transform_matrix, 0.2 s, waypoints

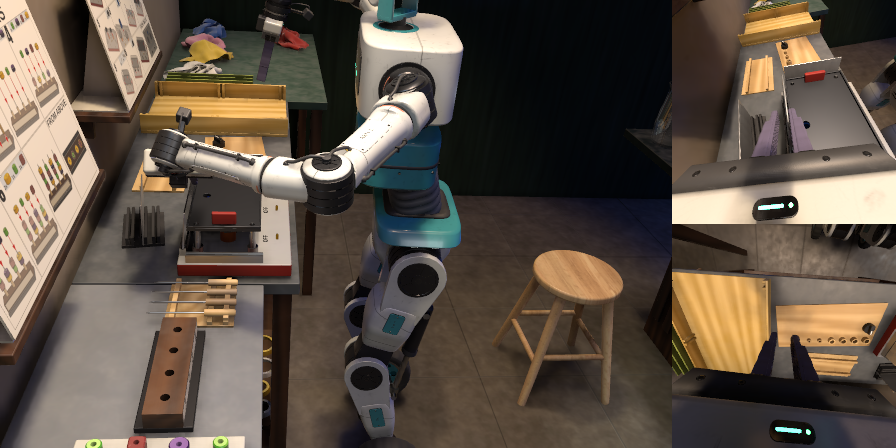R 398 -349 212, 21 0 -98, -1 100 0, 26. L 504 194 149, 7 -78 -62, -100 -9 -1, 19. Base. Camera 219 1464 806, -3 -86 -51, -100 0 7
right matrix: -0.978 -0.008 0.210 0.398 -0.009 1.000 -0.001 -0.349 -0.210 -0.003 -0.978 0.212; gripper: 0.026
left matrix: 0.051 -0.996 0.074 0.504 -0.615 -0.090 -0.784 0.194 0.787 -0.006 -0.617 0.149; gripper: 0.019
base: 0.000 0.000 0.000

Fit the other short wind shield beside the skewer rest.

right matrix: -0.978 -0.009 0.210 0.398 -0.009 1.000 -0.001 -0.350 -0.210 -0.003 -0.978 0.212
left matrix: -0.051 -0.997 0.064 0.507 -0.621 -0.019 -0.783 0.195 0.782 -0.080 -0.618 0.170
